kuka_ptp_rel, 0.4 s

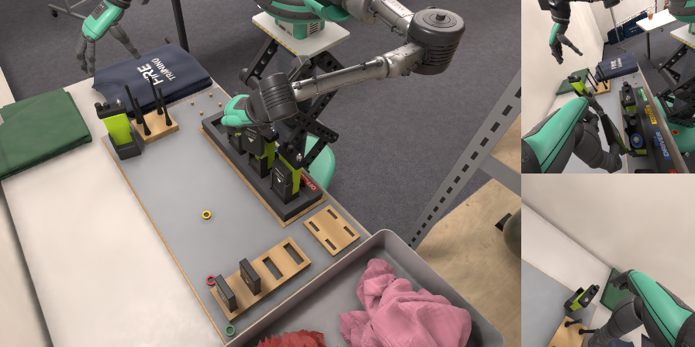R joints 96 18 -80 86 -124 85 -114, 572 21 286, 0 0 -100, 100 0 0, 96, tips 15 -12 123, 21 106 124, 4 106 125, -13 107 122, -28 104 102. L joints 106 85 -102 98 130 -80 -57, 391 345 224, -23 -9 -97, -33 94 -1, 31, tips 18 -15 111, 16 -77 109, 7 -45 63, -10 -43 56, -22 -42 51. Torso joints 289. Base. Camera 698 825 786, -35 -51 -79, -82 57 0

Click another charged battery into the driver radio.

R: PTP_REL {A1 0.03, A2 0.01, A3 0.00, A4 0.12, A5 -0.01, A6 0.07, A7 0.09}
L: PTP_REL {A1 3.06, A2 -5.53, A3 -4.22, A4 -2.64, A5 1.71, A6 -7.03, A7 -10.97}
L: GRIP(15.8)
